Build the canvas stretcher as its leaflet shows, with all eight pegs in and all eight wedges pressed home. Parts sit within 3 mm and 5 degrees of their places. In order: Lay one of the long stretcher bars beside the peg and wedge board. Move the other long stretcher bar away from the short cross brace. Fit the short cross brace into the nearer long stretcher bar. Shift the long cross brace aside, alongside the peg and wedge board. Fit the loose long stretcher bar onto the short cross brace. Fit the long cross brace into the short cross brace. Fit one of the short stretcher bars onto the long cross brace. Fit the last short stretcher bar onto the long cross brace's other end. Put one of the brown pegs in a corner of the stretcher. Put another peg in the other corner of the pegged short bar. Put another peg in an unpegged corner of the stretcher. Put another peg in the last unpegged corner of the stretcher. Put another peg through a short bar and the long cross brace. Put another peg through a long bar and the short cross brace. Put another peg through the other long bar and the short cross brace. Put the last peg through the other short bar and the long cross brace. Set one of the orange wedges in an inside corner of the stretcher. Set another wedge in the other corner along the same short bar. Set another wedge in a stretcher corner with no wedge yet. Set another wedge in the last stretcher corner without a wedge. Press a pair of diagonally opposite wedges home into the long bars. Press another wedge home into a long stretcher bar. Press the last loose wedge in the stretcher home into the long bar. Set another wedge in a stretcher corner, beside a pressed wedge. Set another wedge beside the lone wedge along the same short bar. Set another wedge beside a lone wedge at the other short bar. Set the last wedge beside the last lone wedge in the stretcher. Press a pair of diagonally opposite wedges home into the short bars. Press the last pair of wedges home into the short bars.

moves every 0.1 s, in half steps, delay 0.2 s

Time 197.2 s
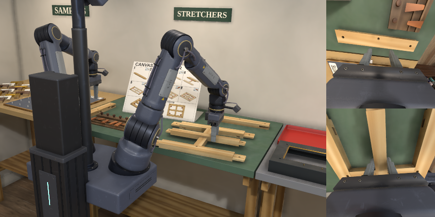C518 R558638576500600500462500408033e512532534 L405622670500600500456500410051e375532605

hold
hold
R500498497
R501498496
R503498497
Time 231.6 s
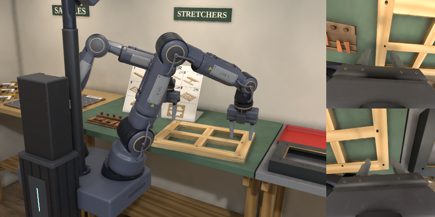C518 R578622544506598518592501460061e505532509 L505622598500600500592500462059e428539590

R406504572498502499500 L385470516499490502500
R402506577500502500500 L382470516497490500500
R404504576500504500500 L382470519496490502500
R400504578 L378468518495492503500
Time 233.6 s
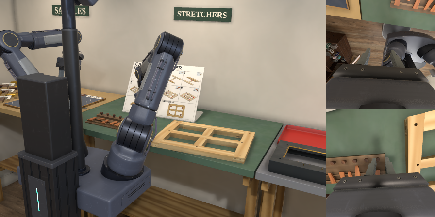C518 R482630620508599515588500452026e504536548 L380589619491597477590498457059e339542566

L430478522528492492500
R501500498 L461486512517496496500
hold
L500496500502500501500e505496497
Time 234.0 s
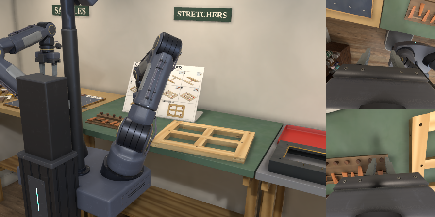C518 R482630620508598515588500452026e504536548 L362585624500600499592499462059e331550557

L501498498
hold
hold
hold
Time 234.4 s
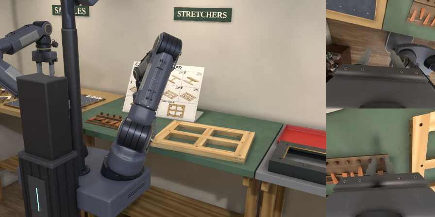C518 R482630620508598515588500452026e504536548 L362584625500600500592500462059e331549557

R503498497 L503498497
L505498497
R503500497
hold
hold
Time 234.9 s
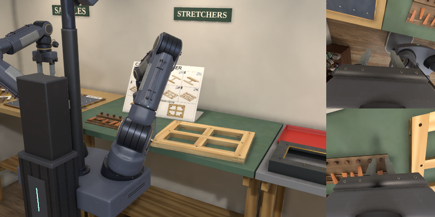C518 R482630620508598515588500452026e504536548 L362584624500600500592500462059e331549557

R500510497
R501520496500502500500
R501522496
R500518497
hold
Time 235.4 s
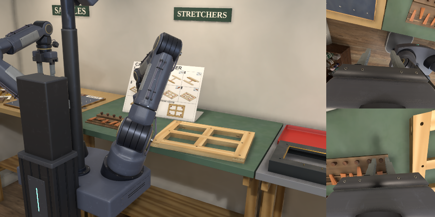C518 R482633620508599515587500451026e504536549 L362584625500600500592500462059e331549557

R501502498
hold
hold
R501500498500500500474
hold
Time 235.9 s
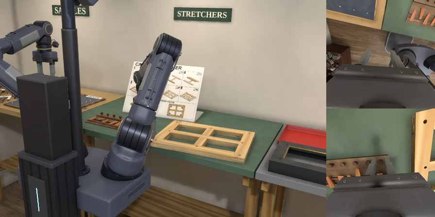C518 R482635620508599515587500452026e504536550 L362584625500600500592500462059e331549557

R500498497
hold
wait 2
R501496498
R501484498
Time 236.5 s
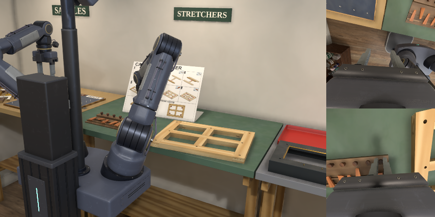C518 R482635620508599515587500452013e504536550 L362584625500600500592500462059e331549557

R502468494500502500500
R509454468500514500500
R515448439499528502500
R522462409499540502500 L501498496
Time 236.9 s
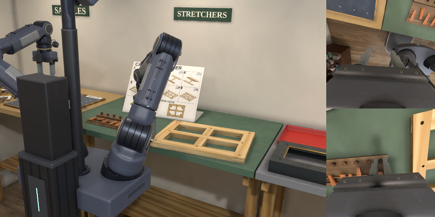C518 R483630619509599515587500450013e504534545 L362584625500600500592500462059e331549557

R526482388496548502500
R528494383496552502500
R528498380497554503500
R528502383497554503500
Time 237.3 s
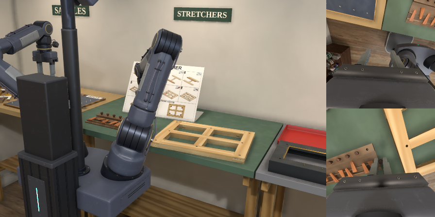C518 R487624599511599510567500426013e503530524 L362584624500600500592500462059e331549557

R526504391497550503500
R522510409497542503500
R518518426499532502500
R509522458499518502500
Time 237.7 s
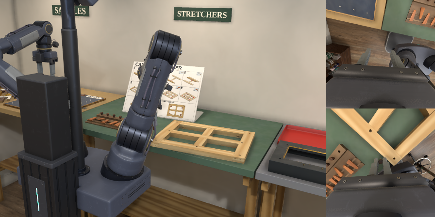C518 R493624575512599505534501406013e500532502 L362584624500600500592500462059e331549557

R503520487
R503512500498502499500
hold
R500500500
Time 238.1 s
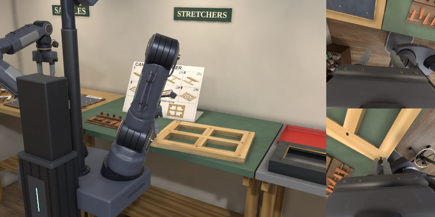C518 R494628567511599503523500403013e500532498 L362584624500600500592500462059e331549557

hold
hold
R500504497502500494500
R500512497506500490500
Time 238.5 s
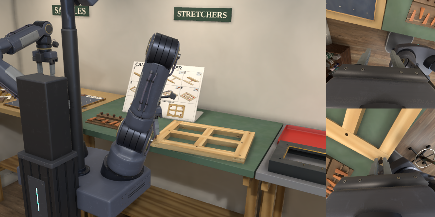C518 R495629567512599503522500402013e500532499 L362584624500600500592500462059e331549557

R498522499
R500530500503500497500
R502530501
R500526500
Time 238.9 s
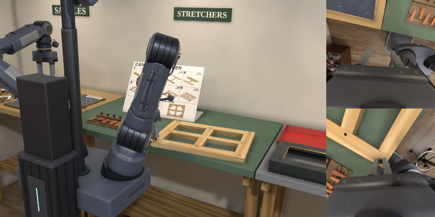C518 R494632567517598505522501402013e500532500 L362584624500600500592500462059e331549557

R500510500
R498498499
R498496499
hold
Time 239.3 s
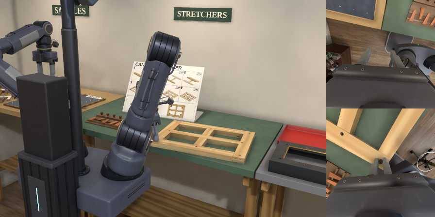C518 R494635567518598505522501402013e501531503 L362584624500600500592500462059e331549557

hold
R500498500500498500513
hold
hold
hold
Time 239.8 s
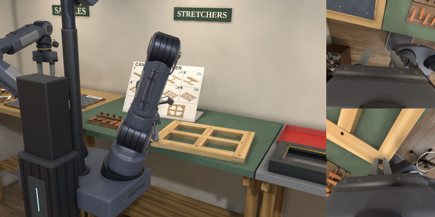C518 R494635567517598506523501403017e501532503 L362584624500600500592500462059e331549557

R501498498
R501490498
R498478506500498500500
R487472541500484500500
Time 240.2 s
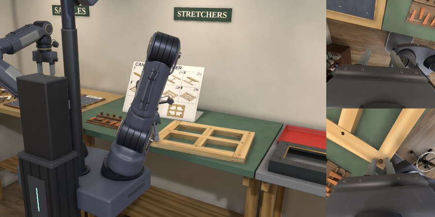C518 R494635567517598506523501403026e501532503 L362584624500600500592500462059e331549557

R473472579499468502500
R463482607497456500500
R458492619500450500500
R455500622500448500500
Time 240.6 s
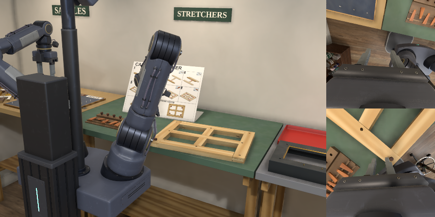C518 R489629582516598508543501410026e502530515 L362584624500600500592500462059e331549557

R455500619500448500500
R458502616500450500500e505522609
R459504614500452500500
R466514597502460501500
